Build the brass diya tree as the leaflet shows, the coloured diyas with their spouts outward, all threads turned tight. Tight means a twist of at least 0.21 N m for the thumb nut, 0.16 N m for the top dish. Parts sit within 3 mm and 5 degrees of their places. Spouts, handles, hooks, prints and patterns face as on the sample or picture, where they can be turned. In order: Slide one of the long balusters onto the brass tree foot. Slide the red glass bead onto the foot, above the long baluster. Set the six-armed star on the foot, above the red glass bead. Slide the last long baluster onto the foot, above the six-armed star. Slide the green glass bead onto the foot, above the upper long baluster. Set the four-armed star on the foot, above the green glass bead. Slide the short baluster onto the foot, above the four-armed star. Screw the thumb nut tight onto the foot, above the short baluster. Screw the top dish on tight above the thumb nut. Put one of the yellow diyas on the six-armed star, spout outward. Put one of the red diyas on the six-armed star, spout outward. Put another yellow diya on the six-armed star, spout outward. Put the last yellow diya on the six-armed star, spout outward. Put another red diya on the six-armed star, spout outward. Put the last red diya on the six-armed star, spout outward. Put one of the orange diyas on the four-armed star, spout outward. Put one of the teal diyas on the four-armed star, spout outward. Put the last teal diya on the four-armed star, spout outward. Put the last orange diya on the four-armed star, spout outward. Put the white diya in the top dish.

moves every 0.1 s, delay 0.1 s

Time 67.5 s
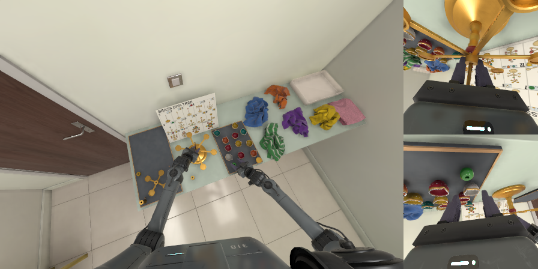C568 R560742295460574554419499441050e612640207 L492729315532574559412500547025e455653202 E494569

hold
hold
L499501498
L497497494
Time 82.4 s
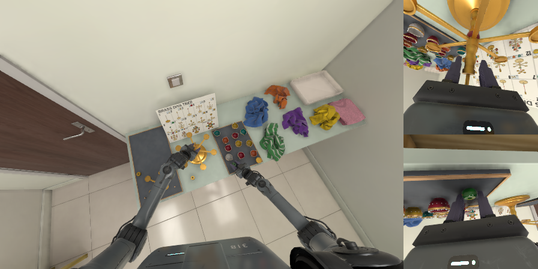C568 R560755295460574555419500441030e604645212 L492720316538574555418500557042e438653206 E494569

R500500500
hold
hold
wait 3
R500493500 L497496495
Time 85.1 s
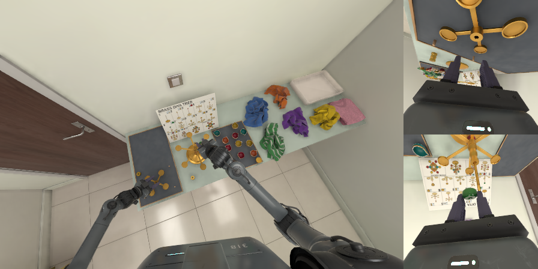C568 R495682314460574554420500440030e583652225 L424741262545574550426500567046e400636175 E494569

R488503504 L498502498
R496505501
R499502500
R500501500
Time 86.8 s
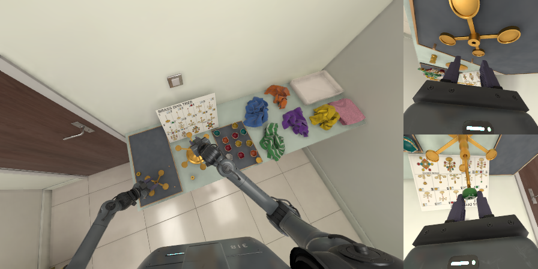C568 R490686315460574554420500440030e581652228 L423742261545574550426500567046e400636175 E494569

R500507500
R500510500
R500512500
R500511500
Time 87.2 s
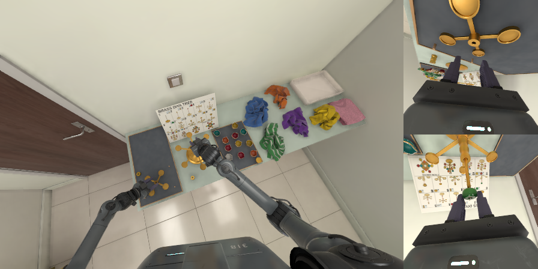C568 R489690315460574554420500440030e581652228 L423742261545574550426500567046e400636175 E494569

R500508500
hold
R500501500
hold
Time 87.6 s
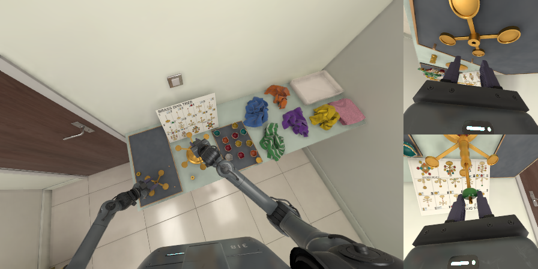C568 R489692315460574554420500440030e581652227 L423742261545574550426500567046e400636175 E494569

R500500500
R500501500
R500505500
R500511500
R500520500
R500528500
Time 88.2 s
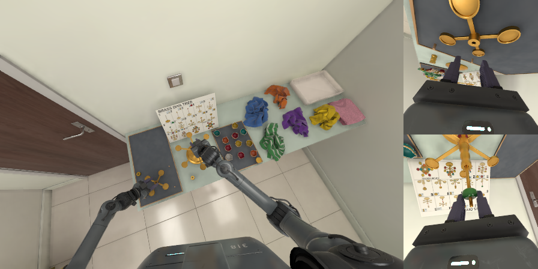C568 R489696315460574554420500440030e581652227 L423742261545574550426500567046e400636175 E494569

R500528500
R500524500
R500518500
R500511500
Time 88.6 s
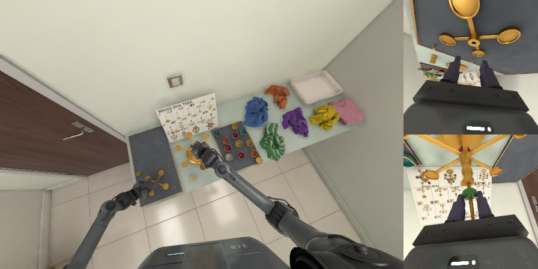C568 R489706315460574554420500440030e580652227 L423742261545574550426500567046e400636175 E494569

R500505500
hold
hold
L500506500500501500500
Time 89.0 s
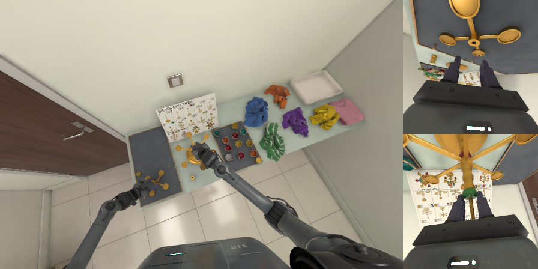C568 R489709315460574554420500440030e579652228 L423742261545574550426500567046e400636175 E494569

L500512500
L500520501
L501526500
L501522501
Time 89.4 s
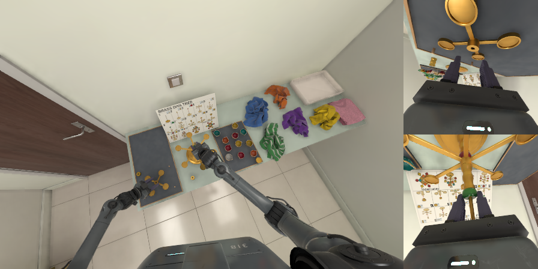C568 R489709315460574554420500440030e579652228 L423749261545574549426500568046e403639181 E494569

L500515500
L499508499
L500502500
hold
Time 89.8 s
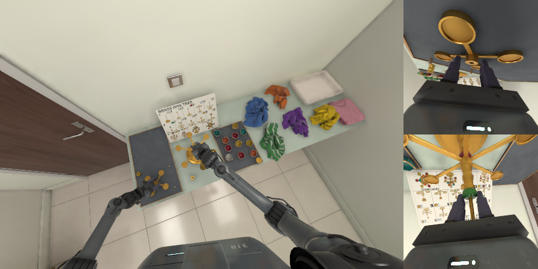C568 R489709315460574554420500440030e579652228 L423755261545574549426500568046e404641185 E494569

R500500500500500500516 L500500500500500500460
L500500500500500500460
L500500500500500500460
hold
L500500500500500500460
L500500500500500500471
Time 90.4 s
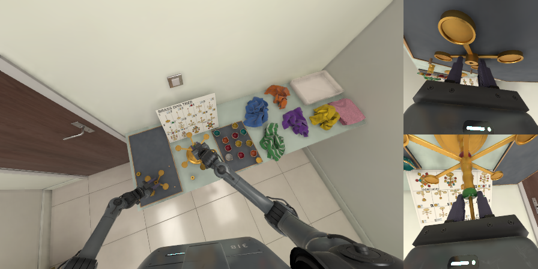C568 R489709315460574554420500440038e579652228 L423755261545574549426500568029e404641185 E494569

hold
hold
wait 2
R504497495 L500493500
R508493489 L500484500
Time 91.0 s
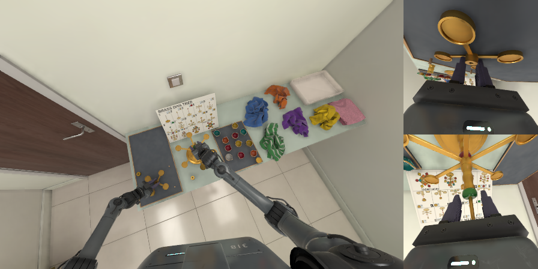C568 R490709315460574554420500440046e580652227 L424754261545574549426500568025e404641184 E494569

R514487480 L501472501
R521483475499501500500 L504462503
R532488472498503499500e532492478 L511457508501499500500
R541495473497506497500e534490478 L518456514
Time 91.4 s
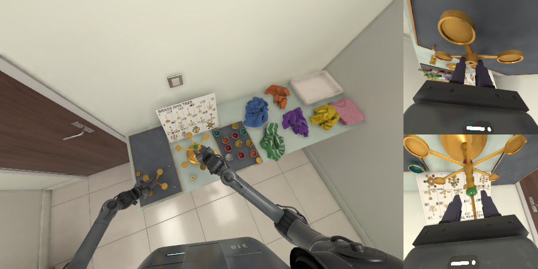C568 R498703306460575554419499441046e587651221 L425741262545575549426500567025e401636176 E494569

R546502477495508496500 L522456518500498499500e502495486
R547507481494509497500 L523457519500497499500e504498489
R549510482494510497500 L526459519501497500500
R550511482493510497500 L527461520501498500500
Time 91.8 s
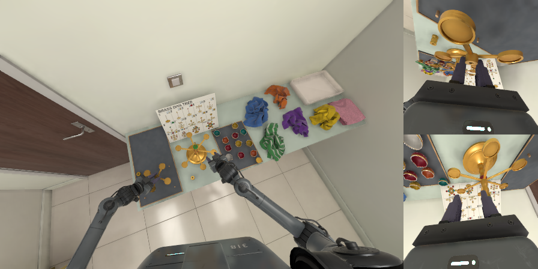C568 R518705296471580552413500452046e601646211 L434722270543575551424500565025e401633169 E494569

R549510482493510497500 L527462521500498499500
R548510482494510497500 L528462523500497499500
R548510482493510497500 L529464523501497500500
R549510481493510497500 L530465523501497500500
